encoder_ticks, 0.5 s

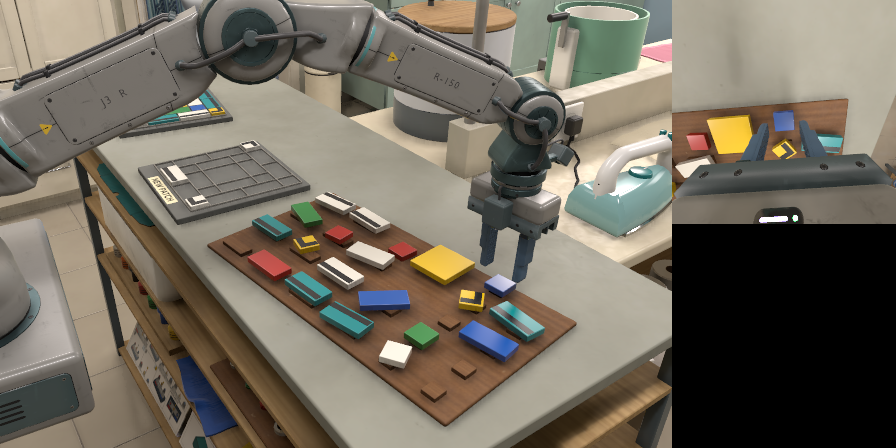R joints 13 62 -7 54 7 65 -31, 719 -183 55, -1 0 -100, 22 -97 0, 43. Torso joints 533. Base. Camera 158 -732 561, 41 76 -51, 88 -48 0
2191,2748,1971,2658,2123,2793,1690,43,533,0,0,2048

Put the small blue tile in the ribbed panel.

2192,2762,1972,2661,2123,2775,1689,43,533,0,0,2048
